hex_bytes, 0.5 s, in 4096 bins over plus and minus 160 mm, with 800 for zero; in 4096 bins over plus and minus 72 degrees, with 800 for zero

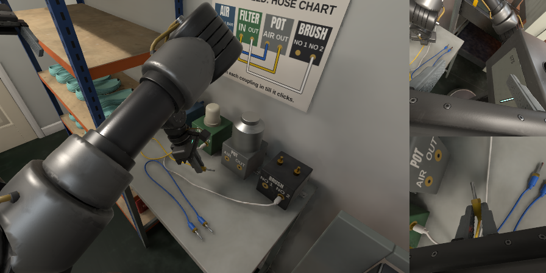R -9 541 471, 40 91 -8, -19 0 -98, 14. L -410 169 458, 65 50 -58, -53 -24 -81, 110. Camera 631, 1 66 75, 100 -2 0

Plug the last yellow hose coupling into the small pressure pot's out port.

A3586E9409977F2485FFF800800800800800800000
